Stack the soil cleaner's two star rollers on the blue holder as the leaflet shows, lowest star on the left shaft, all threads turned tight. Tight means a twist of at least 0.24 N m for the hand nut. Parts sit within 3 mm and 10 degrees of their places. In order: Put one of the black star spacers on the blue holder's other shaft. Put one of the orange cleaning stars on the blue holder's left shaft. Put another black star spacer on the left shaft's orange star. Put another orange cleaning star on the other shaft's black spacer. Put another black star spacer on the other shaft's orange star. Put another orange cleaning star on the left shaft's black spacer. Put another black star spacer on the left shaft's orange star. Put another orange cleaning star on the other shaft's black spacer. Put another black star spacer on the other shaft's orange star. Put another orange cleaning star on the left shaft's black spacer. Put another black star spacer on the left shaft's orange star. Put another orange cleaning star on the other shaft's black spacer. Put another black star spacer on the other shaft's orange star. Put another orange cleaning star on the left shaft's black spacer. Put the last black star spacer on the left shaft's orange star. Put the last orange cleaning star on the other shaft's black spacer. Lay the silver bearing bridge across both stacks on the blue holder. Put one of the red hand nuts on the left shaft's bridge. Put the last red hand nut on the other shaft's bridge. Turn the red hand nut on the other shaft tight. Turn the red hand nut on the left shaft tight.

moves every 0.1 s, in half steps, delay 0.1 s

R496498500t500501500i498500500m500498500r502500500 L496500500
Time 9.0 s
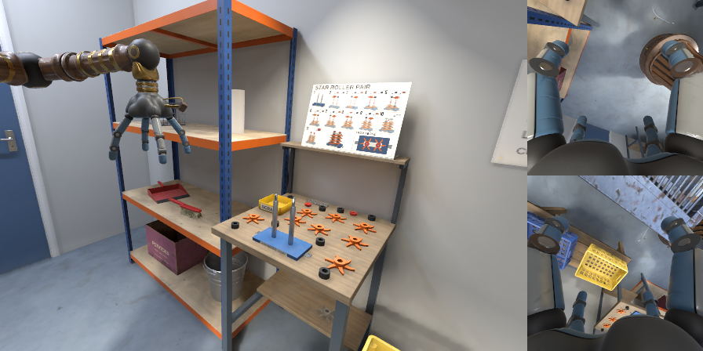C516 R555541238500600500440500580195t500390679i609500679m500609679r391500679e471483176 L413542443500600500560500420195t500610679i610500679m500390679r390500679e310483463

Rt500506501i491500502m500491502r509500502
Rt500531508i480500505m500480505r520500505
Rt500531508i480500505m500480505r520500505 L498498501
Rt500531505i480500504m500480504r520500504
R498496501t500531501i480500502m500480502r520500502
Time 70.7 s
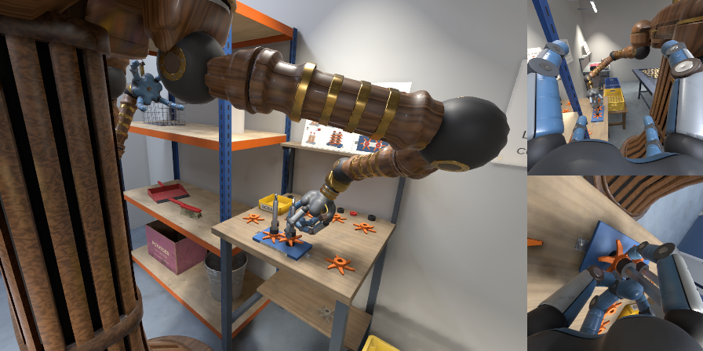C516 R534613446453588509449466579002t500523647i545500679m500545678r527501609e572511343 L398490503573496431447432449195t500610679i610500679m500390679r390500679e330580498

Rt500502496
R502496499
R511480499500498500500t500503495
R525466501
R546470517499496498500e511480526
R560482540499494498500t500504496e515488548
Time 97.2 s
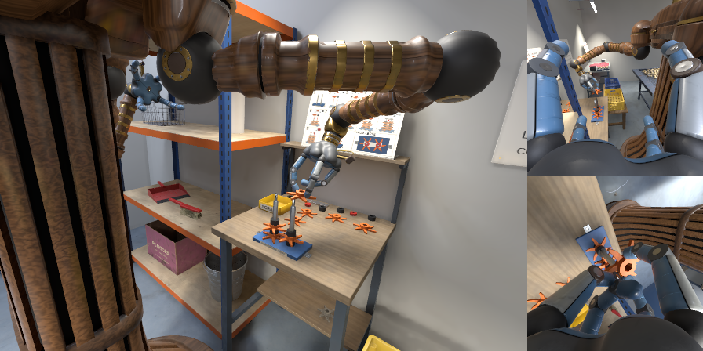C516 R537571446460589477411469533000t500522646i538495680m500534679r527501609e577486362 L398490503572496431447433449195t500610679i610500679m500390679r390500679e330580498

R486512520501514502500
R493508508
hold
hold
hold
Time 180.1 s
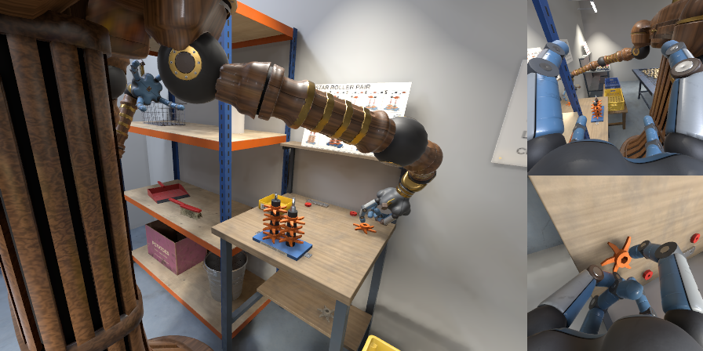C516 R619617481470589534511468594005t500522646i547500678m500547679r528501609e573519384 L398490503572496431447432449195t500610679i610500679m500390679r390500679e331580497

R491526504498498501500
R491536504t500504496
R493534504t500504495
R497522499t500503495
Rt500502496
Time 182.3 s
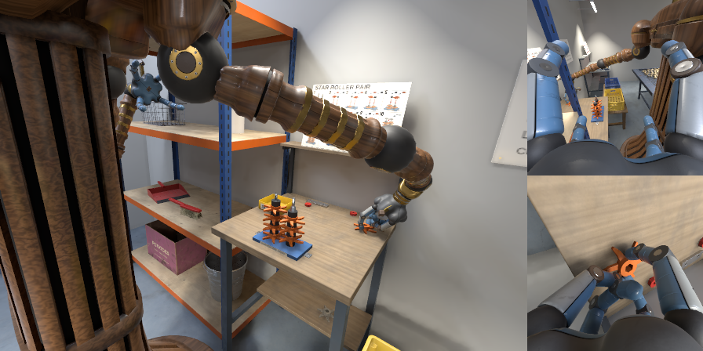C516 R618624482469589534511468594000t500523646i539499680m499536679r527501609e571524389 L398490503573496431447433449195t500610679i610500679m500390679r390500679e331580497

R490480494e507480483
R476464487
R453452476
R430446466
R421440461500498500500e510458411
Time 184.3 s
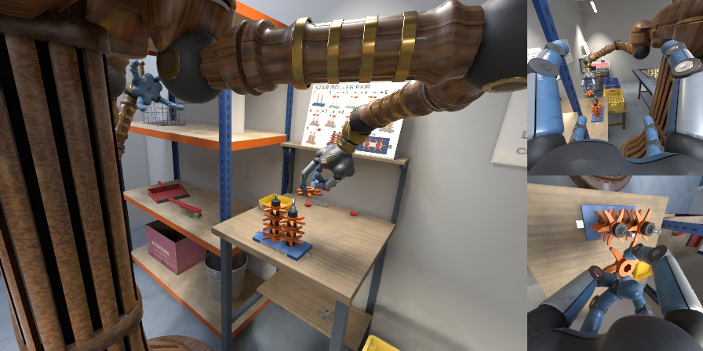C516 R543572447464589527493468595000t500523646i537497680m497534679r527501609e567481326 L398490503572496431447433449195t500610679i610500679m500390679r390500679e330580498

R455508480e496500493
R475512490e500510500
R491506495e501508502
R498500496
hold
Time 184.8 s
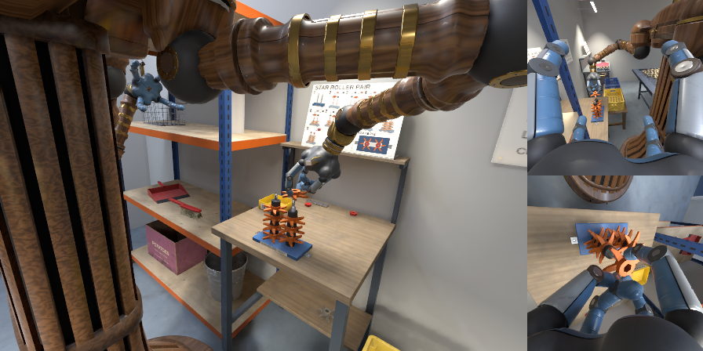C516 R534573443463589527491468594000t500523647i537497680m497534679r528501608e567482324 L398490503572496431447432449195t500610679i610500679m500390679r390500679e331580498

hold
hold
hold
R499500498
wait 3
R496510502504500503500
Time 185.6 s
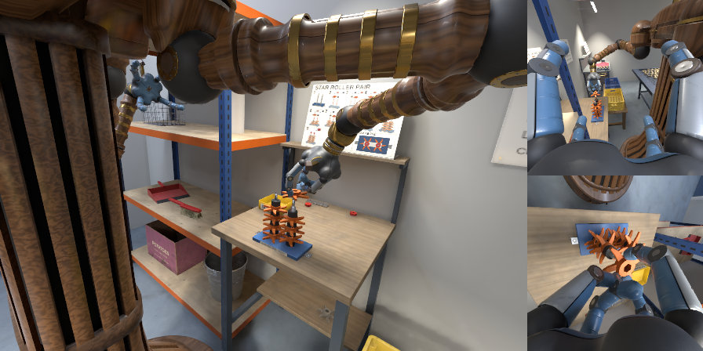C516 R534573443463589527491468594000t500523647i537497680m497534679r528501609e566482324 L398490503572496431447432449195t500610679i610500679m500390679r390500679e330580498

R495522504505500506500
R496532502
R499536498
R499538498
R497536499e504520507
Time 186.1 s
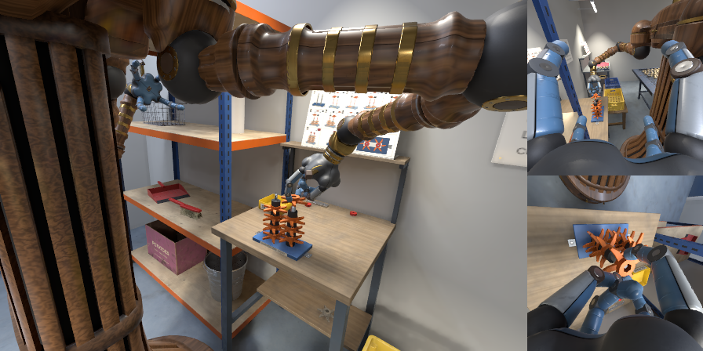C516 R534580443460587529492466594000t500523646i537497680m497534679r527501609e566489323 L398490503573496431447432449195t500610679i610500679m500390679r390500679e330580498

R497530499e504514507
R497524499e504510507
R499514498
hold
hold
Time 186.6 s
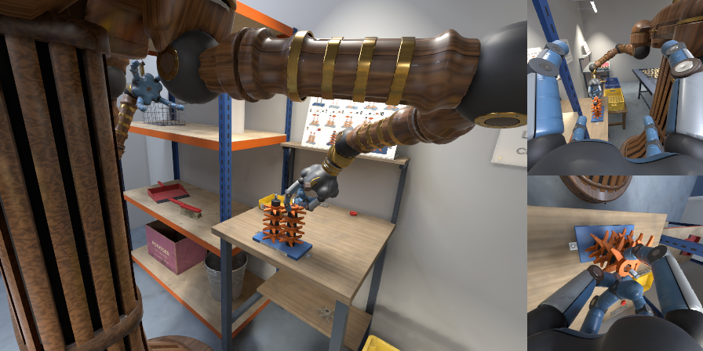C516 R533588443460587529492465593000t500523647i537497680m497534679r528501608e567493324 L398490503573496431447432449195t500610679i610500679m500390679r390500679e330580498

hold
Rt500502496i505500499m500504499
Ri510500502m500507501
Ri510500503m500510503
R497498499t500503495i510501502m500510503
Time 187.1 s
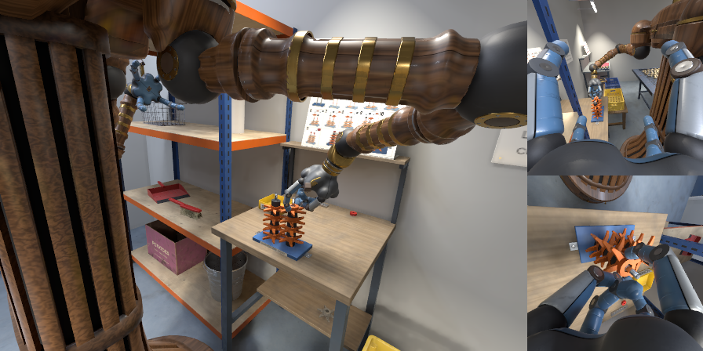C516 R534588443460587529492466594000t500523646i544497681m497538679r527501609e567493324 L398490503573496431447432449195t500610679i610500679m500390679r390500679e330580498

Ri510502502m502510502
Rt500504495i510502502m502510502
Rt500504496i510502502m502510502
Rt500504496i510501501m501510501
Ri510501501m501510501
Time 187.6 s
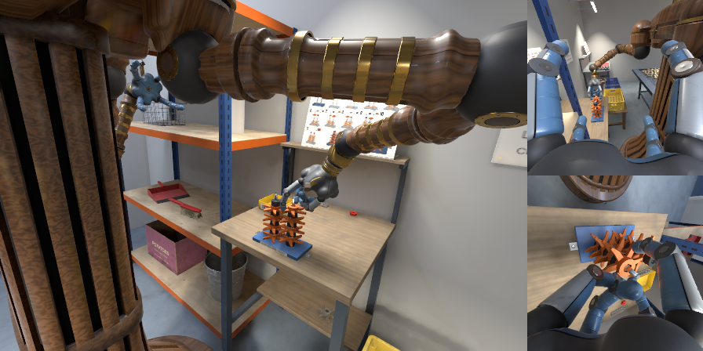C516 R533588443460587529492466594010t500522646i557499684m499552683r527501608e567493324 L398490503573496431447432449195t500610679i610500679m500390679r390500679e330580498

Rt500503496i511501500m501510501
Rt500502496i511500500m500510501
Ri511500500m500510500
R500498500t500503495i511500499m500511500
R511488508500506500500t500504494i511500499m500511500
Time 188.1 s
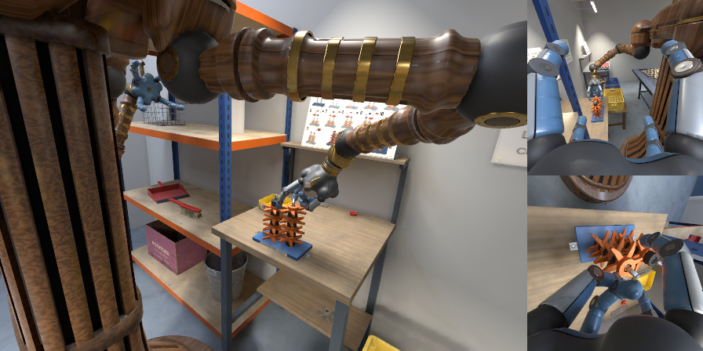C516 R534588443460587529492466594027t500522646i576500685m500569684r527501609e567493324 L398490503572496431447432449195t500610679i610500679m500390679r390500679e330580498

R524480517500512500500t500504495i511500499m500511500
R545492533499524498500t500504496i511500499m500511499
R561512552499534498500t500503496i511500498m500511499e515500531
R559522567498540496500t500503497i511500498m500511499e522502554
R550526578496544495500i511500498m500511498e526504567
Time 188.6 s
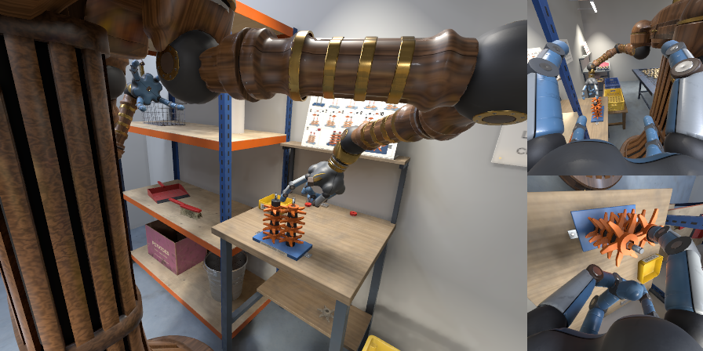C516 R545588453468588535512467594045t500522648i592500683m500586684r528501608e570492331 L398490503573496431447433448195t500610679i610500679m500390679r390500679e330580498

R535528585495546494500i510500497m500511498e529500582
R524532589492546493500t500505494i509500497m500510498
R518532591492546493500m500510497
R515532593493546495500i504500499m500509497
R514532591491546495500
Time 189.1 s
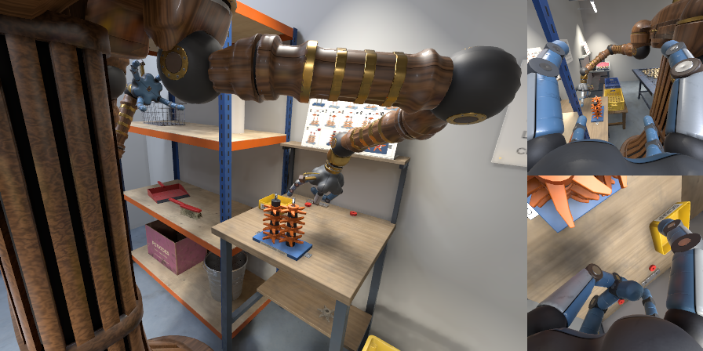C516 R554596475485591538545472585060t500521651i605500680m500601681r528500607e576494351 L398490503573496431447432449195t500610679i610500679m500390679r390500679e331580498

R512532592489546496500e507532619
R513532594489544496500e501528624
R511532595492544497500e493532622
R513532594492544497500e485534619
R513530594493544499500e478536618
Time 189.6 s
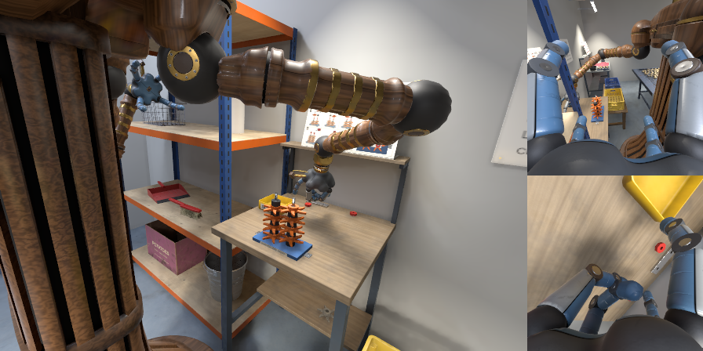C516 R559606503503595530579479558066t500521650i607500679m500607679r528500607e576504389 L398490503573496431447432449195t500610679i610500679m500390679r390500679e330580498

R513532594493542499500e470538615
R512532592496542500500e463536612
R512528588497540499500e459528607
R512528579499534498500e456528597
R509522564501528497500e460524578
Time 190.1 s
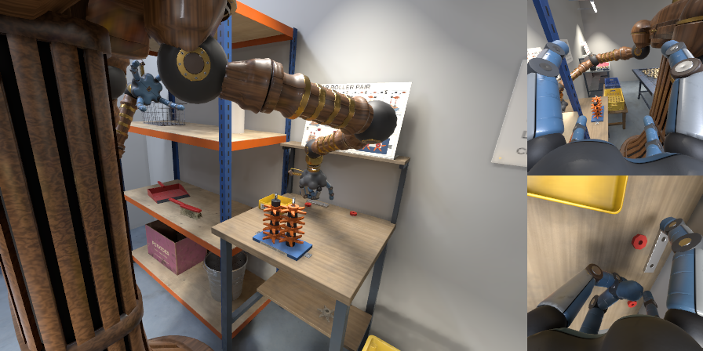C516 R563615529512597521596483524066t500521650i607500679m500607679r528500607e566513418 L398490503572496431447432449195t500610679i610500679m500390679r390500679e330580498

R507516546501520497500e467518556
R504506522502510499500
hold
hold
hold
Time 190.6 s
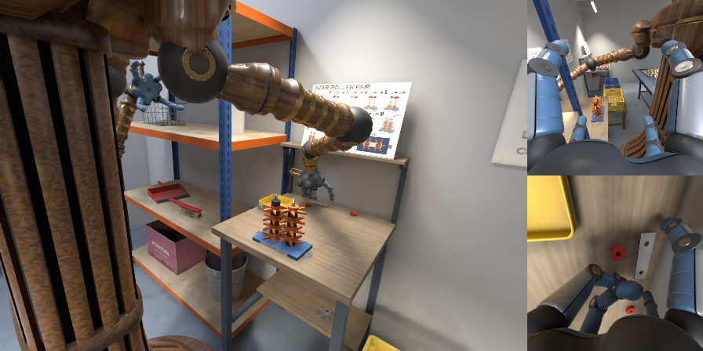C516 R565618537514597519598483512066t500521650i607500679m500607679r528500607e562515425 L397490503572496431447432449195t500610679i610500679m500390679r390500679e331580497

hold
hold
R504522505501500497500
R510544506
R506546504
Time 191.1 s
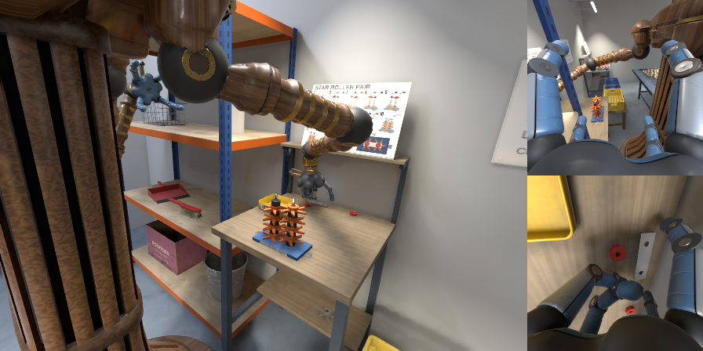C516 R565620538515597520598482512066t500521650i607500679m500607679r528500607e561516425 L397490503572495431447433449195t500610679i610500679m500390679r390500679e331580497

R502534499e486518513
R498518496
hold
hold
hold
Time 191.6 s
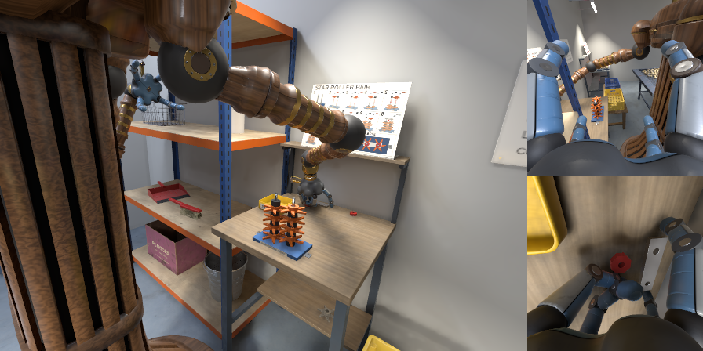C516 R566628539516597520598482512066t500521650i607500679m500607679r528500607e559520427 L397490503572496431447432449195t500610679i610500679m500390679r390500679e331580497

hold
hold
R501498497
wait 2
R501498497i499500499m500497500
hold
Ri498500499m500497500
Ri496500500m500496500
Ri495500501m500496500
Ri494500501m500496500
Ri495500500m500495500
Ri496500500m500495500
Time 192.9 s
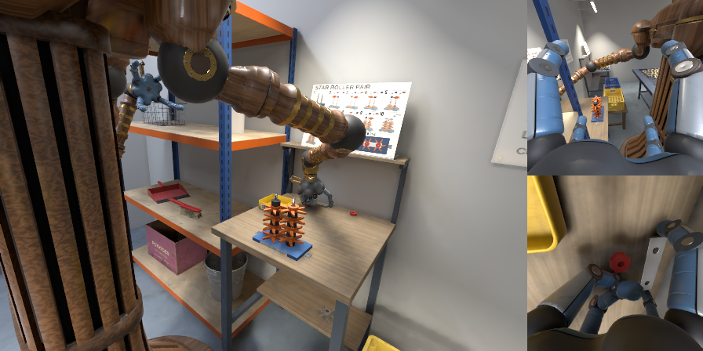C516 R566628539516597520598481512057t500521650i599500679m500598679r528500607e559520427 L397490503572496431447432449195t500610679i610500679m500390679r390500679e331580497

R500498496i495500500m500495500
Ri494500500m500494500
Ri493501500m501493500
Ri492502501m502491501
R499496498i490503501m503489501
R499482494500498500500i488504502m504488502
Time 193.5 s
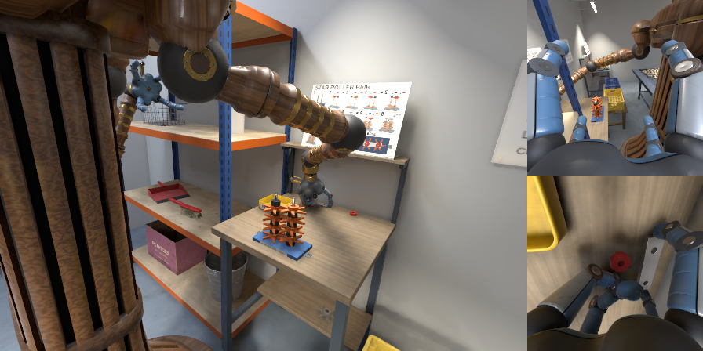C516 R566628538516597520597481512053t500521650i595499678m499594678r528500607e559520427 L397490503572495431447432449195t500610679i610500679m500390679r390500679e331580497

R497468486500490500500i487506502m505488502
R492460470500476500500i487509502m508490502
R488460453500462500500e533474450
R488460444500454500500e535470440
R487458442501448502500e534470437
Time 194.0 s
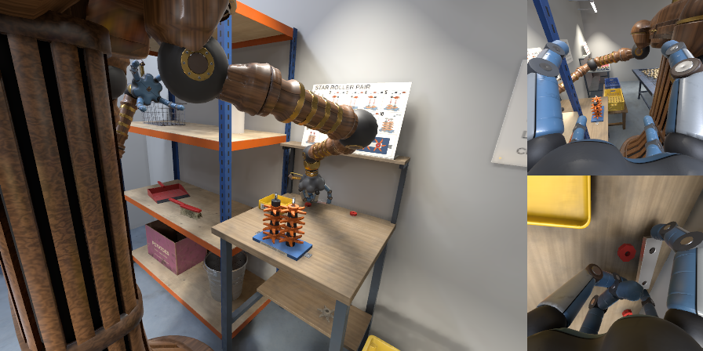C516 R564619531512597523592481533053t500521650i593498679m497593679r528500607e567513415 L398490503572495431447433449195t500610679i610500679m500390679r390500679e331580497

R488458444499446503500e528472439
R489460445498446501500e523474446
R490460449500446500500e520474450
R490464449499446503500e516478452
R489464450499446503500e513480458
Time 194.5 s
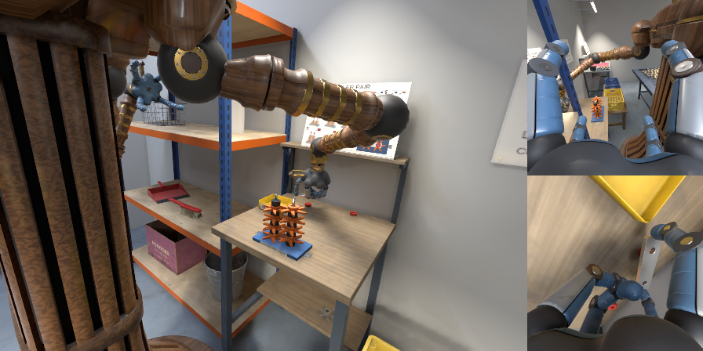C516 R561608517499597526564480574053t500521650i592498679m497593679r528500607e574505399 L398490503573495431447432449195t500610679i610500679m500390679r390500679e330580498

R488464453498446501500e510482462
R489466454498446501500e508484467
R488466457499446503500e506486472
R488466457498446501500e506484475
R486466458500446500500e505488478
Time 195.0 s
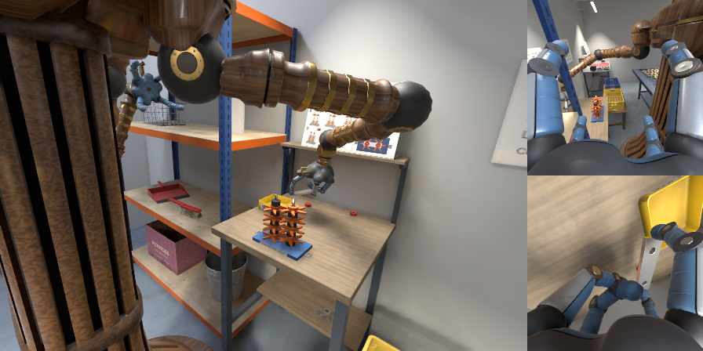C516 R557599504487597521519481596053t500521650i592498679m497593679r528500607e576500389 L398490503572496431447432449195t500610679i610500679m500390679r390500679e330580497

R485466461500446500500e504488480
R483466461498446501500e502490490
R483468461498446501500e502488490
R480468463499446503500e502484495
R480468463498446501500
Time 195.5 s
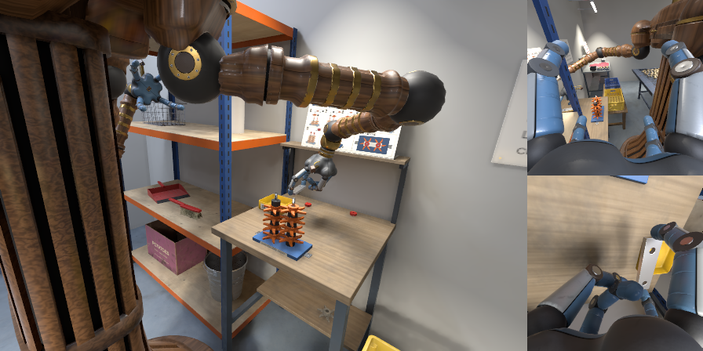C516 R553591493478597512469482593053t500521650i592498679m497593679r528500607e577495384 L398490503572496431447432449195t500610679i610500679m500390679r390500679e330580498

R478466464498446501500
R475468463498446501500
R475468463500446500500e501480502
R473470464500446500500e500478504
R472470465498448501500e500486504
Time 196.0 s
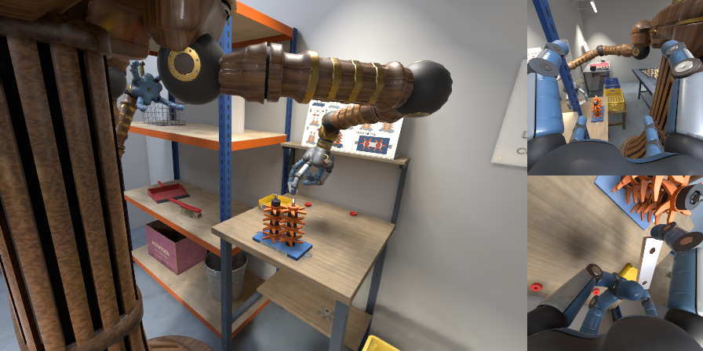C516 R547583484476597501430482569053t500521650i592498679m497593679r528500607e578491382 L398490503572496431447432449195t500610679i610500679m500390679r390500679e330580498

R468472462498448501500e500484509
R467476460498446501500e500484504
R465478461498446501500e500488504 L499498498
R464484462498448501500e500490504
R464492462498452501500e500492504
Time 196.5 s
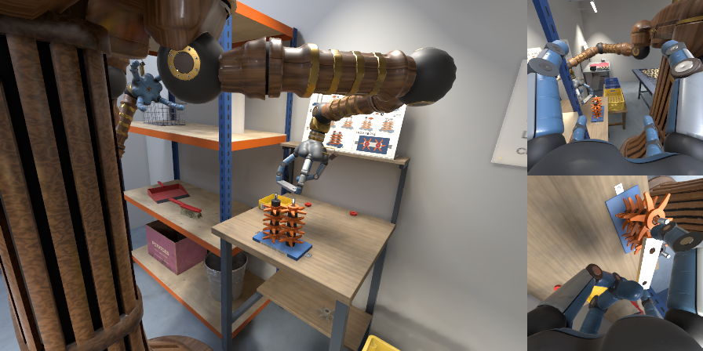C516 R539576474479597488405483526053t500521650i592498679m497593679r528500607e578486382 L398490503572496431447432449195t500610679i610500679m500390679r390500679e331580498

R467498465498458501500e499496507 Le504498500
R478506473498470501500
R484516481498482501500
R492512488498492501500
hold
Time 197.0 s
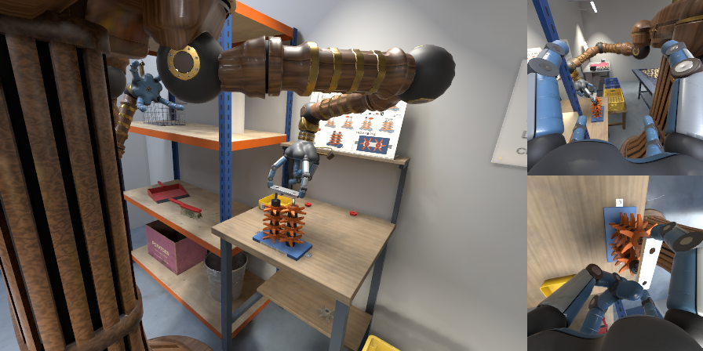C516 R532577465484597481402483492053t500521650i592498679m497593679r528500607e578486383 L398490503572495431447433449195t500610679i610500679m500390679r390500679e331580497

R499498498
hold
hold
hold
R499502494499500503500
R498504492496500506500
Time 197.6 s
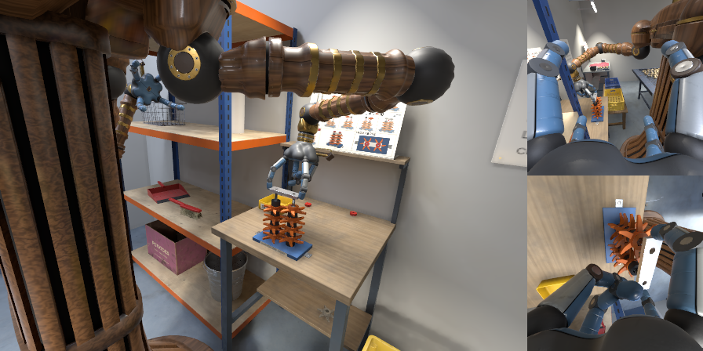C516 R531578465483597480402482492053t500521650i592498679m497593679r528500607e578487383 L398490503573496431447432449195t500610679i610500679m500390679r390500679e331580498

R499504494
R498504496
R498504496
R499506498
R499506498
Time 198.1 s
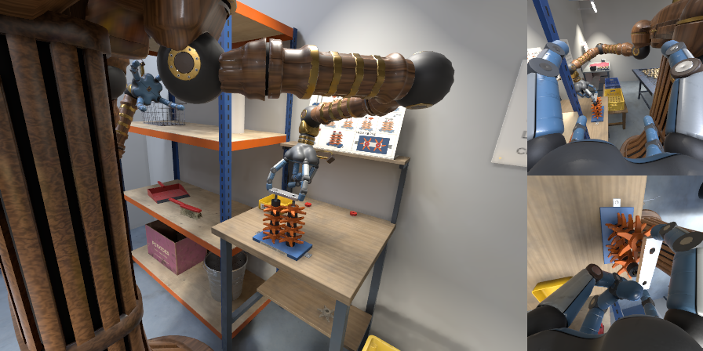C516 R531580464482596479402480492053t500521650i592498679m497593679r528500607e578488383 L398490503572496431447432449195t500610679i610500679m500390679r390500679e331580498

R499506498
hold
hold
hold
R499508498
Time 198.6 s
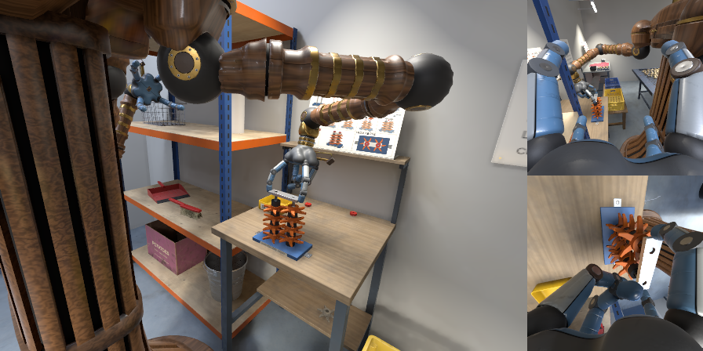C516 R531581464482596479402480492053t500521650i592498679m497593679r528500607e578489383 L398490503572496431447432449195t500610679i610500679m500390679r390500679e331580498

R500518496498502501500
R500518496
R499510498e499504507
R499506498e500498504
R499506498
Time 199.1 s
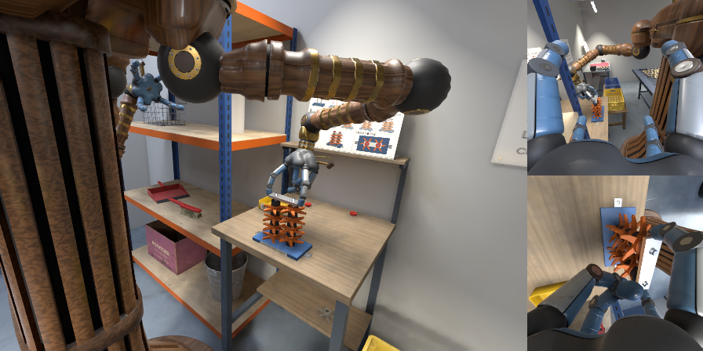C516 R531584464481596478402479493053t500521650i592498679m497594679r528500607e578491384 L398490503572496431447432449195t500610679i610500679m500390679r390500679e331580497

hold
hold
hold
R498504496
R498510496
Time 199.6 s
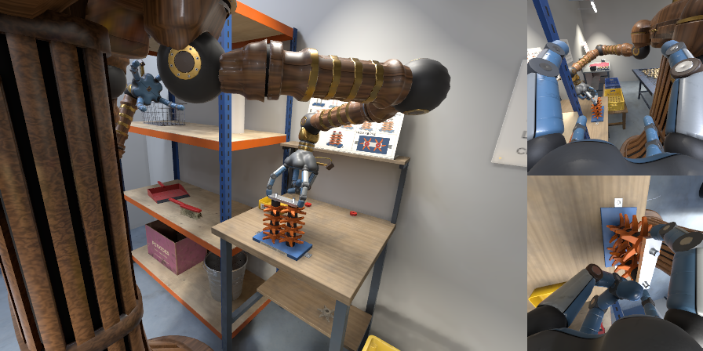C516 R531586464481596478402479493053t500521650i592498679m497593679r528500607e578491384 L398490503572496431447432449195t500610679i610500679m500390679r390500679e331580497

R499508498
hold
hold
Ri502500501m500501501
Ri500500502m500499502
Ri498500502m500497502
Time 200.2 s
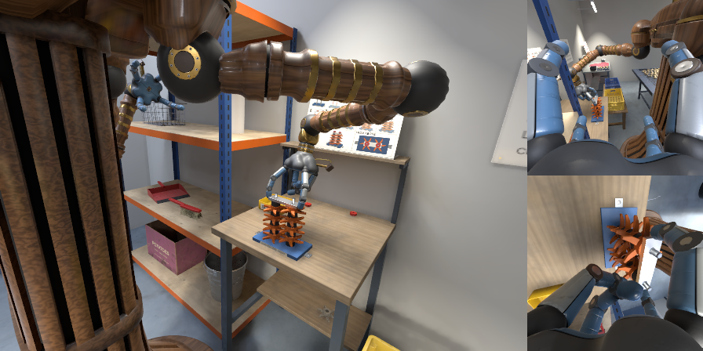C516 R531587464481596478402479493054t500521650i594498680m497595679r528500607e577492384 L398490503572496431447432449195t500610679i610500679m500390679r390500679e331580497

Ri498501502m501497502
Ri500502501m501499502
Ri503503500m502501501
Ri507503499m503506499
hold
Ri507499498m499510497
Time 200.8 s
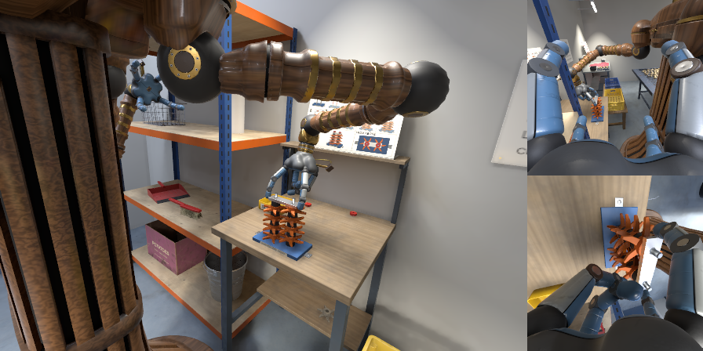C516 R531587464481596478402479493057t500521650i599500681m499598681r528500607e578492384 L398490503572496431447432449195t500610679i610500679m500390679r390500679e331580497

Ri506499499m499507498
Ri505499499m500506499
R499500498i504501499
Rm501502500
Rm501500500
Rm501500500
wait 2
R509482505500506500500
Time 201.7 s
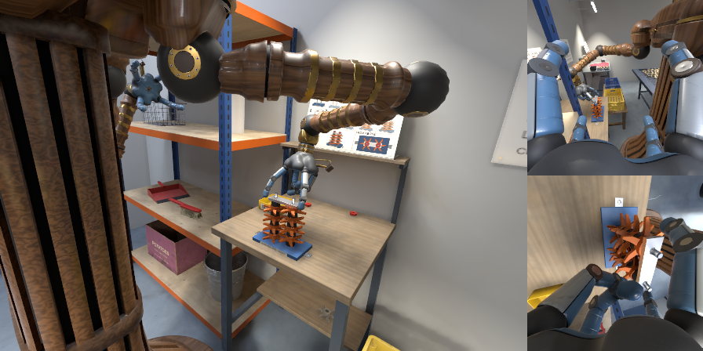C516 R531587464481596478402479493067t500521650i607500679m500607679r528500607e578492384 L398490503572496431447432449195t500610679i610500679m500390679r390500679e331580497

R522468514500516500500
R539470530500532500500
R552484543498544501500e500498504
R554498551499550503500e499506512
R546510553499552503500e498516514
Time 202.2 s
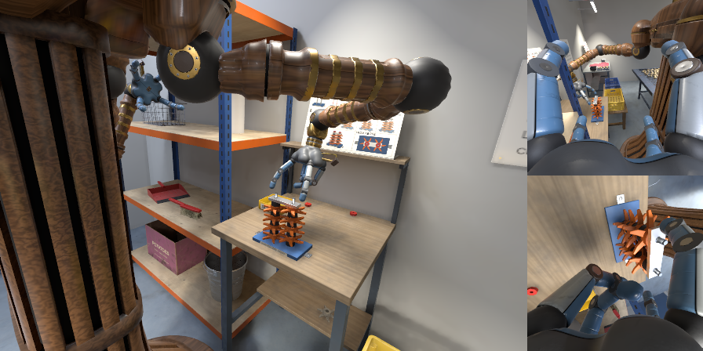C516 R539581471476596483403479515067t500521650i607500679m500607679r528500607e578491384 L398490503573496431447433449195t500610679i610500679m500390679r390500679e331580497

R537518549499552503500e497526517
R532524547499552503500e497526513
R527530547500552504500e496532511
R526530548502552504500e495534513
R523532547502552504500e495532509
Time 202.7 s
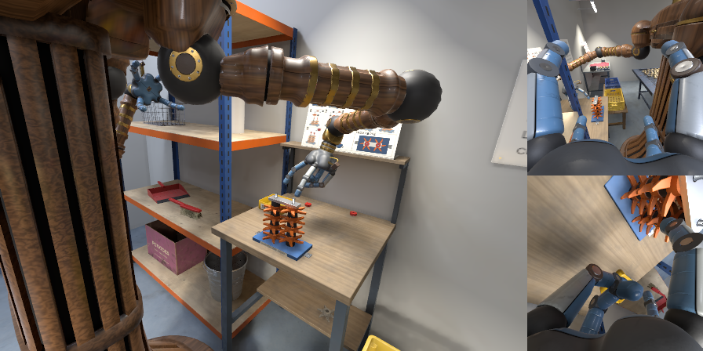C516 R549587486467594495424476560067t500521650i607500679m500607679r528500607e577497388 L398490503573496431447432449195t500610679i610500679m500390679r390500679e330580498

R520534546502552504500e495530509
R518532547503550505500e495532507
R517532548503550505500e494532505
R516534546504552505500e495530507
R514534547504552503500
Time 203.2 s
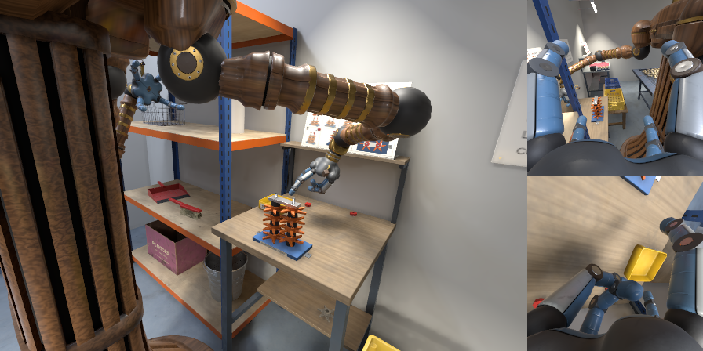C516 R555597502464592514467473591067t500521650i607500679m500607679r528500607e575506391 L398490503573496431447432449195t500610679i610500679m500390679r390500679e331580498

R513532549505552502500
R511532550506552504500
R510532551506552504500e494520514
R508532552505552502500e494512523
R506534553504552500500e492512529
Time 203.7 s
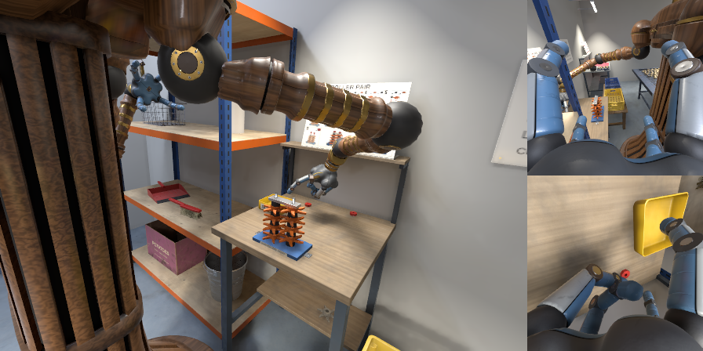C516 R560606517473590533516470594067t500521650i607500679m500607679r528500607e573512394 L398490503573496431447432449195t500610679i610500679m500390679r390500679e331580498

R507532555504552500500e490510534
R506530553504550500500e489506541
R504526549504546498500
R502522541504536498500
R502514530504526498500
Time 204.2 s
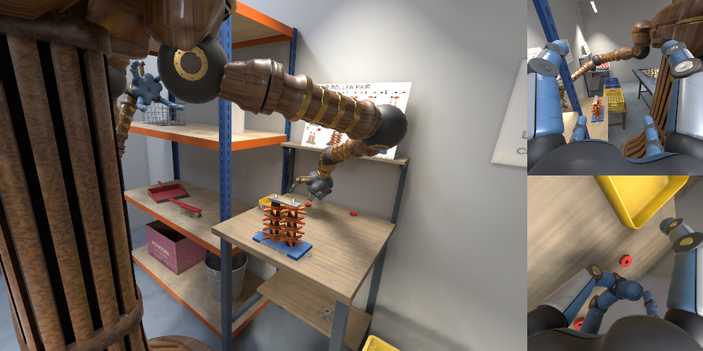C516 R562615532490589544556469577067t500521650i607500679m500607679r528500607e570514405 L398490503573496431447432449195t500610679i610500679m500390679r390500679e331580498

R500506513501516497500
hold
R499498498
hold
Ri495500500m500496500
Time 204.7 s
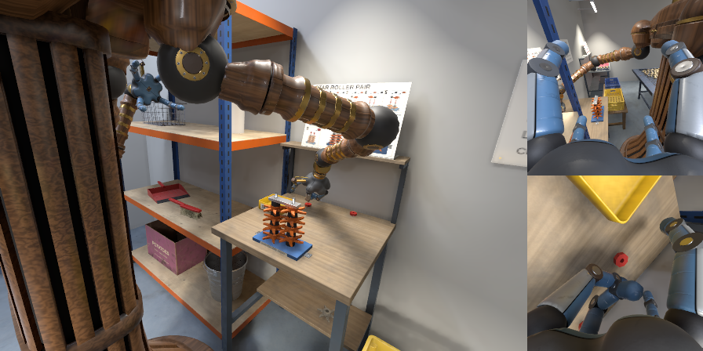C516 R563617535495589545563468571067t500521650i607500679m500607679r528500607e570514407 L398490503572496431447433449195t500610679i610500679m500390679r390500679e331580498

Ri480500505m500480505
Ri480500504m500480504
Ri480500503m500480503
Ri480500502m500480502
Ri480500501m500480501
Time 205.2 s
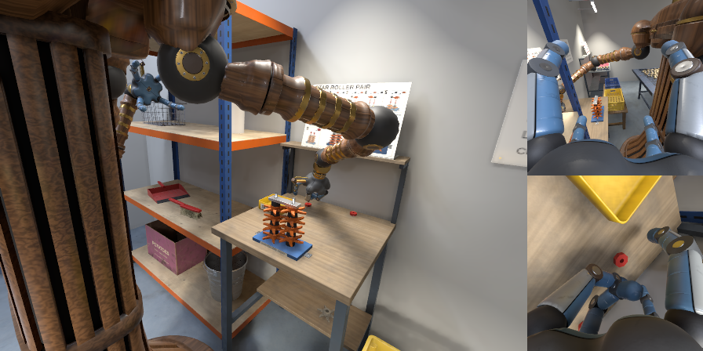C516 R563617536495589545563468571040t500521650i580500683m500581684r528500607e570514407 L398490503572496431447432449195t500610679i610500679m500390679r390500679e331580498

Ri480500500m500480500
Ri481500499m500481499
Ri485500498m500485498
Ri489500497m500489497
Ri492500497m500493497
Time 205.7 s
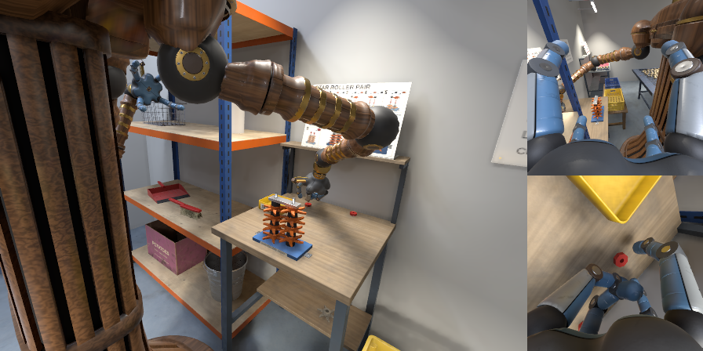C516 R563617536495589545563468571012t500521650i553500682m500553682r527501608e570514407 L398490503572496431447432449195t500610679i610500679m500390679r390500679e331580498

Ri494500497m500494497
Rt500503495
R501502497t500502496
R501520502
R500536504t500503496
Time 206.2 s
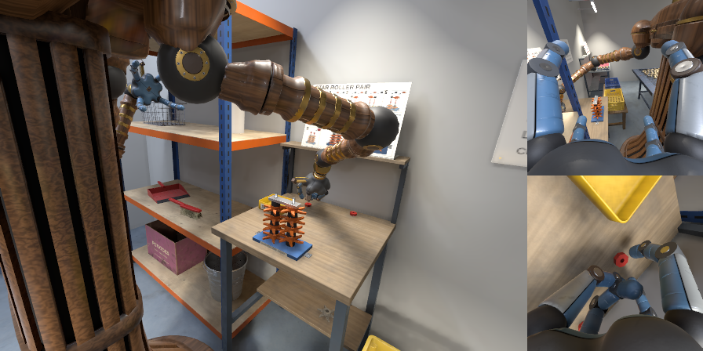C516 R563619536495589545563468571006t500522647i547500679m500548679r528501609e569515407 L398490503572496431447433449195t500610679i610500679m500390679r390500679e331580498

R499538503t500503495e487524515
R500530500e490518512
R501514497502500499500e495512507
R498504496t500504496
Rt500504495
